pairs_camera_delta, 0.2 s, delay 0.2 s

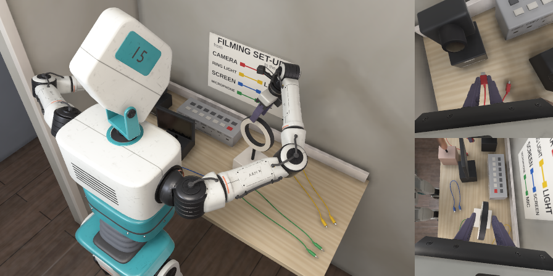R 195 -88 1405, -26 47 84, 70 -50 50, 48. L -319 -124 1767, 15 43 89, 70 59 -40, 20. Base. Camera 2049, 2 -69 -72

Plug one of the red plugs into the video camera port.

R: position x=+0 y=+0 z=+0 | L: position x=-5 y=-18 z=+40 rotation rx=-0.3 ry=-1.8 rz=-10.1 grip=-9 | base forward=+0 left=+0 turn_left=+0.0
